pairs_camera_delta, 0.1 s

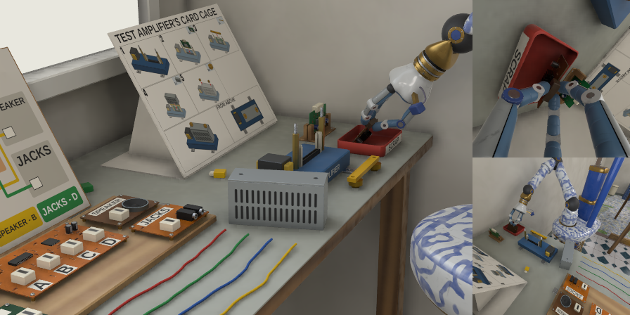R 282 -75 1608, -56 63 55, -68 -72 13, 13, tips 0 -11 147, 12 12 149, -11 12 149. Camera 503, -2 -95 -32

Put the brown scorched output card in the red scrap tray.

grip=+18 thumb thumb_x=+0 thumb_y=-10 thumb_z=-2 index index_x=+9 index_y=+5 index_z=+0 middle middle_x=-8 middle_y=+4 middle_z=-1
